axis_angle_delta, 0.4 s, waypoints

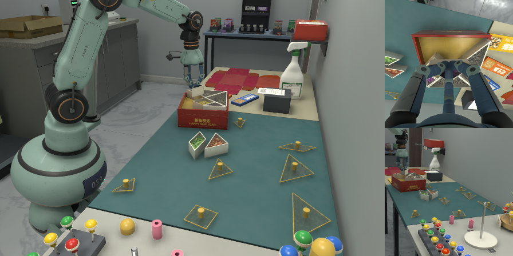R 298 358 154, 3 1 -100, 33 94 2, 0, tips 0 -7 146, 6 3 146, -9 5 147. Base. Camera 653 -774 537, -27 86 -44, 95 30 0

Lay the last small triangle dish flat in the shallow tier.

position: 0.2 0.7 -0.9; rotation: 0.93 -0.27 0.25 0.6; thumb: 0.0 1.1 -0.6; index: -1.5 -0.8 -0.9; middle: 1.6 -0.9 -1.0
base: 0.0 0.0 0.0
